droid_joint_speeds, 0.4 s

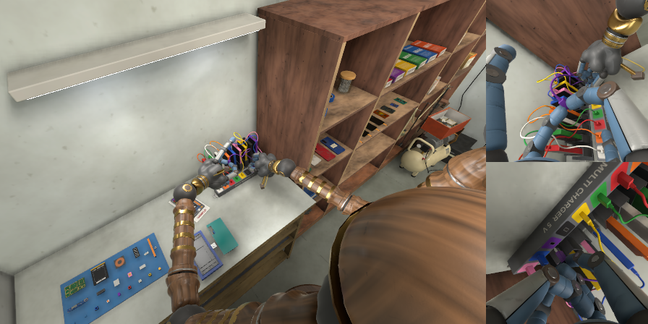R joints 16 5 -28 86 -11 -37 18, 793 -153 86, 80 2 -59, 59 0 80, 0, tips 0 33 117, 10 0 176, 0 -8 151, -9 0 176. L joints 57 37 -86 86 102 -44 18, 742 26 259, 34 -89 -30, -93 -36 0, 5, tips 0 12 162, 116 0 176, 0 -13 162, -115 0 177. Torso joints 643. Base. Camera 138 368 1020, 55 -38 -74, -59 -81 -3

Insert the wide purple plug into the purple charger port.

[-0.01, 0.00, 0.01, -0.10, -0.04, 0.12, 0.05, 1.00, 0.000, 0.000, 0.000, 0.000, 0.000, 0.000, 0.000, 0.000, 0.000, 0.000, 0.000, 0.000, 0.00, 0.00, 0.00, 0.00, 0.00, 0.00, 0.00, 1.00, 0.000, 0.000, 0.000, 0.000, 0.000, 0.000, 0.000, 0.000, 0.000, 0.000, 0.000, 0.000, 0.000, 0.000, 0.000, 0.000]
